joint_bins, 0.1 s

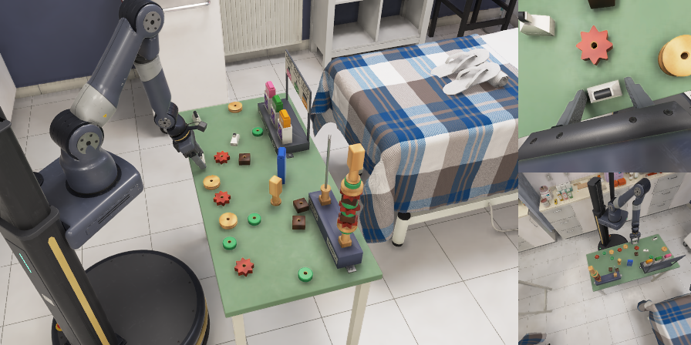R joints 11 54 119 -133 17 166, 403 -117 777, 27 -27 -92, -70 -71 1, 67. Torso joints 527. Base. Camera -528 -1029 1934, 59 42 -69, 55 -83 -4

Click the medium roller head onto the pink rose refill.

128 128 128 128 128 128 93 128 128 128 128
